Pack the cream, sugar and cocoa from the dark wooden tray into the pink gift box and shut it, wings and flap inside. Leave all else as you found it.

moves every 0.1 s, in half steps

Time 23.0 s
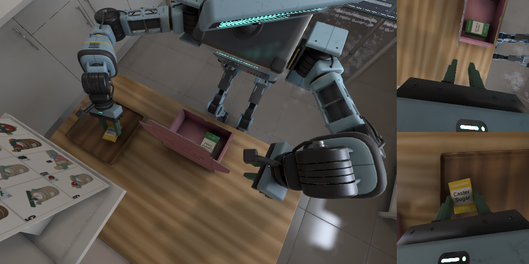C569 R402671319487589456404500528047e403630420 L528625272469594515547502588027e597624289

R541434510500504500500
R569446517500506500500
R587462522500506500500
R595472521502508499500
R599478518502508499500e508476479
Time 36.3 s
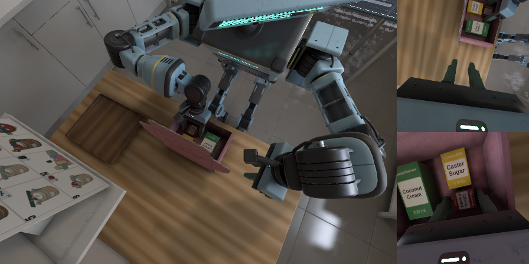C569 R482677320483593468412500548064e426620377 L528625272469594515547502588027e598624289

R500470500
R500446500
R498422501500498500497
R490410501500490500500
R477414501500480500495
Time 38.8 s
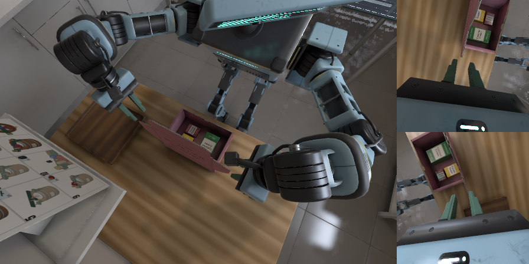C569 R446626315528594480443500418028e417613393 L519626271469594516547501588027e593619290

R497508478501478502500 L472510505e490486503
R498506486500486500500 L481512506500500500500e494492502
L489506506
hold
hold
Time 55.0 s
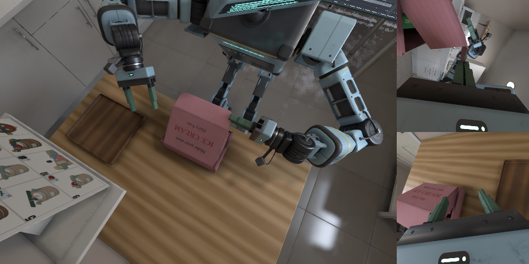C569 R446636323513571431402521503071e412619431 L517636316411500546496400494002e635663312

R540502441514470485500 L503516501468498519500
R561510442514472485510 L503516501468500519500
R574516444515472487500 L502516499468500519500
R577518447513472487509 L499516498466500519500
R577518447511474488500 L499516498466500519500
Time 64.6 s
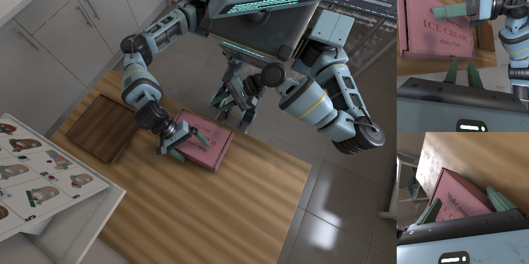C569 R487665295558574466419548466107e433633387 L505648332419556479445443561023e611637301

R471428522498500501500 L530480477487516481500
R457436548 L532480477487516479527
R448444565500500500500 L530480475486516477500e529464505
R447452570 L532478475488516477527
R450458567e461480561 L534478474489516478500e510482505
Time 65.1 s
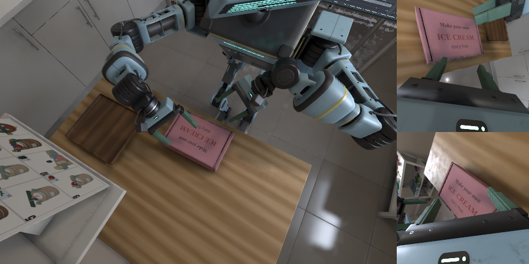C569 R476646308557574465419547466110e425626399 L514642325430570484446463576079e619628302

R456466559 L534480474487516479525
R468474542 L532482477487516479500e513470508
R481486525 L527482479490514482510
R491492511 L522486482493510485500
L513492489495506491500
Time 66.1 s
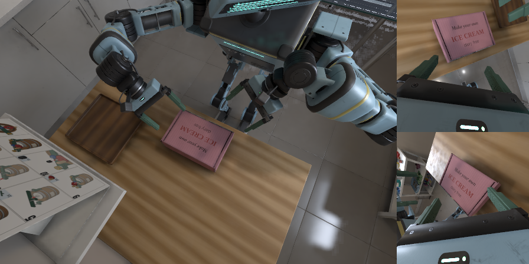C569 R468640318558574466419547466110e419623408 L523637318442580484452482586110e622622304

hold
hold
hold
hold
hold
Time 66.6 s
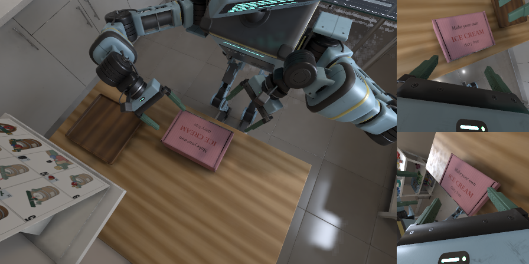C569 R468640318558574466419547466110e419623408 L523637318442580484452482586110e622622304

done
